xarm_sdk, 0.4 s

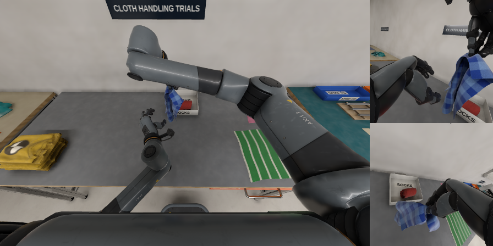R 604 60 1127, -1 0 -100, 75 -67 0, 0, tips 15 38 124, 24 51 125, 6 52 126, -13 48 121. L 508 128 1018, 83 -25 -50, -47 -80 -37, 55, tips 17 -11 123, 27 -83 125, 6 -83 125, -16 -82 121. Base. Head 0 52. Camera 125 0 1461, 62 0 -79, 0 -100 0
right.set_servo_cartesian([604.0, 59.6, 1127.3, -179.8, 0.4, 48.3])
right.set_gripper_position(0)
right.move_thumb(15.0, 37.5, 124.4)
right.move_index(23.8, 50.5, 124.8)
right.move_middle(5.6, 51.5, 126.2)
right.move_ring(-12.6, 47.5, 121.2)
left.set_servo_cartesian([507.6, 128.3, 1017.7, -143.6, -51.6, -60.1])
left.set_gripper_position(486)
left.move_thumb(16.9, -11.3, 123.4)
left.move_index(26.8, -82.7, 125.0)
left.move_middle(5.6, -82.6, 124.8)
left.move_ring(-15.7, -82.3, 121.4)
base.move(0.0, 0.0, 0.0)
head.move(-0.1, 52.0)

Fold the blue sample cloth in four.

right.move_thumb(22.1, 78.1, 103.7)
right.move_index(21.8, 29.1, 114.0)
right.move_middle(5.6, 36.3, 118.2)
right.move_ring(-12.6, 47.9, 121.2)
left.set_servo_cartesian([529.1, 112.0, 1005.6, -142.9, -51.8, -60.6])
left.set_gripper_position(348)
left.move_thumb(17.0, -18.9, 123.4)
left.move_index(25.8, -74.2, 125.0)
left.move_middle(5.6, -74.1, 124.8)
left.move_ring(-15.4, -73.9, 121.4)
head.move(0.0, 52.0)
